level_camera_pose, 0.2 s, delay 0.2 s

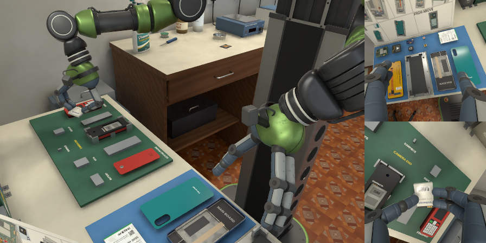R -298 426 692, -26 95 -14, -96 -24 18, 23, tips 0 -20 130, 12 20 131, -12 20 131. L 107 337 311, -43 82 -37, -40 20 89, 126, tips 0 75 145, 12 -74 147, -12 -74 147. Base. Camera 491, 1 55 84, 100 -3 0
R425607423474595486404476518023t500500500i500500500m500500500 L527584328457582463460520589126t500500500i500500500m500500500 B500500500

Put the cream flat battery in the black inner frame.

R430607422472595485406470481008t500504499i500498499m500498499
